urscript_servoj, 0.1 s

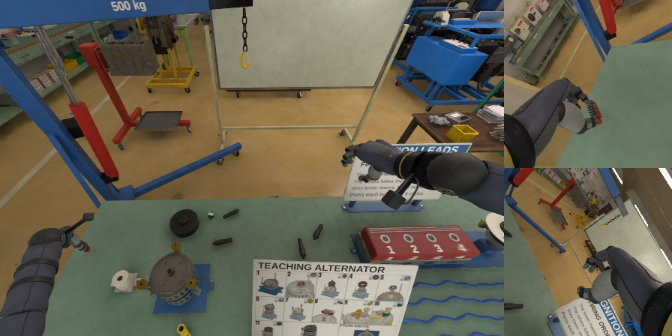R joints 71 86 -79 130 47 -37 29, 501 -300 1203, 40 -7 -92, 80 51 31, 39, tips 15 20 124, 24 74 126, 6 74 126, -10 40 66, -21 39 60. L joints 7 34 14 63 12 -49 33, 467 628 867, 0 0 -100, -63 -77 0, 15, tips 15 -25 124, 15 -66 125, 6 -44 66, -9 -40 58, -21 -40 53. Torso joints 890. Base. Camera 130 -3 1603, 70 -2 -72, -3 -100 0
servoj([1.2445, 1.5044, -1.3710, 2.2688, 0.8164, -0.6533, 0.5016]) # right
rq_move(151) # right
set_thumb([0.015, 0.020, 0.124]) # right
set_index([0.024, 0.074, 0.126]) # right
set_middle([0.006, 0.074, 0.126]) # right
set_ring([-0.010, 0.040, 0.066]) # right
set_little([-0.021, 0.039, 0.060]) # right
servoj([0.1158, 0.5949, 0.2519, 1.1056, 0.2070, -0.8552, 0.5763]) # left
rq_move(215) # left
set_thumb([0.015, -0.025, 0.124]) # left
set_index([0.015, -0.066, 0.125]) # left
set_middle([0.006, -0.044, 0.066]) # left
set_ring([-0.009, -0.040, 0.058]) # left
set_little([-0.021, -0.040, 0.053]) # left
set_torso([0.890])
set_base([0.000, 0.000, 0.0000])

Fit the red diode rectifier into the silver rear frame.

servoj([1.2443, 1.5058, -1.3711, 2.2698, 0.8163, -0.6524, 0.5017]) # right
set_thumb([0.015, 0.019, 0.124]) # right
set_index([0.023, 0.074, 0.125]) # right
set_middle([0.006, 0.074, 0.125]) # right
servoj([0.1137, 0.5955, 0.2528, 1.1082, 0.2088, -0.8557, 0.5754]) # left
rq_move(255) # left
set_thumb([0.016, -0.041, 0.119]) # left
set_index([0.017, -0.051, 0.120]) # left
set_middle([0.006, -0.044, 0.063]) # left
set_ring([-0.010, -0.041, 0.056]) # left
set_little([-0.021, -0.040, 0.052]) # left
set_base([0.000, 0.000, 0.0005])
